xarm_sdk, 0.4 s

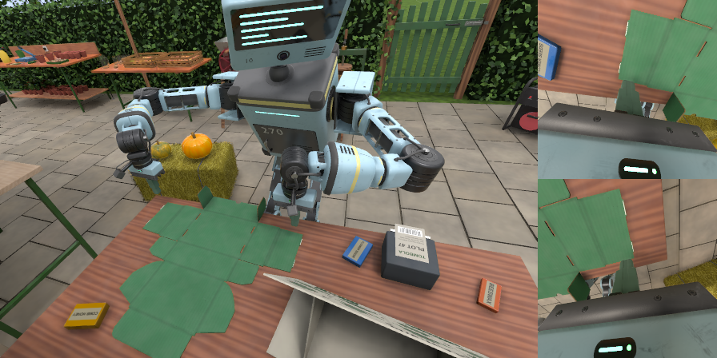R 496 -361 96, -1 0 -100, 5 -100 -1, 0. L 469 169 95, -1 -2 -100, 5 -100 2, 0. Base. Camera 941 347 657, -70 -37 -62, -41 91 -9
right.set_servo_cartesian([495.7, -361.1, 95.5, -179.7, 0.3, 3.1])
right.set_gripper_position(0)
left.set_servo_cartesian([469.1, 169.3, 95.2, 179.1, 0.4, 2.7])
left.set_gripper_position(0)
base.move(0.0, 0.0, 0.0)

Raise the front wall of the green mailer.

right.set_servo_cartesian([534.8, -402.0, 54.7, -179.8, 0.1, 3.1])
left.set_servo_cartesian([505.1, 213.5, 53.3, 179.2, 0.4, 2.7])
left.set_gripper_position(1)
